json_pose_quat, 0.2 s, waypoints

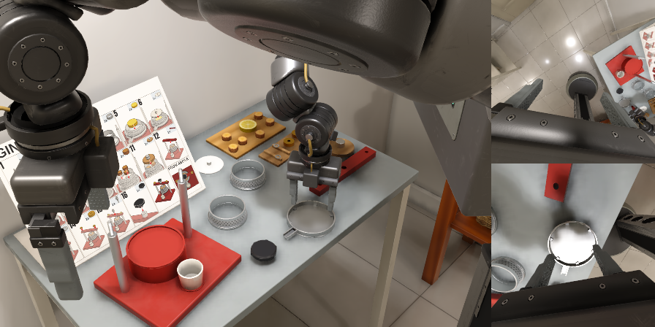R 254 -284 61, -1 0 -100, -96 28 1, 72. L 547 283 518, 0 0 -100, 0 -100 0, 110. Base. Camera 375 672 909, 2 -79 -61, -100 -1 -2
{"right": {"position": [0.254, -0.284, 0.061], "rotation": [0.004, 0.601, -0.800, -0.001], "gripper": 0.072}, "left": {"position": [0.547, 0.283, 0.518], "rotation": [0.000, 1.000, 0.000, 0.000], "gripper": 0.110}, "base": [0.000, 0.000, 0.000]}

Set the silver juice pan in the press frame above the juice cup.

{"right": {"position": [0.255, -0.284, 0.059], "rotation": [0.003, 0.601, -0.799, -0.001]}, "left": {"position": [0.547, 0.284, 0.518]}}
